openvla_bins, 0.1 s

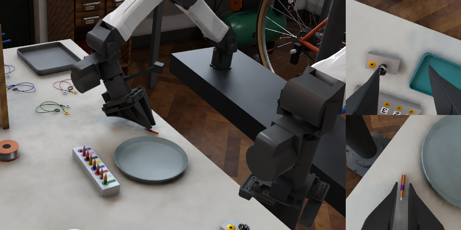R -57 20 1229, 40 88 24, -43 41 -80, 17. L 203 159 883, -9 82 57, 86 35 -37, 75. Camera 686, 11 -85 -52

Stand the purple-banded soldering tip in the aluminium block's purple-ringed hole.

128 129 129 128 128 128 59 128 128 128 128 128 128 255
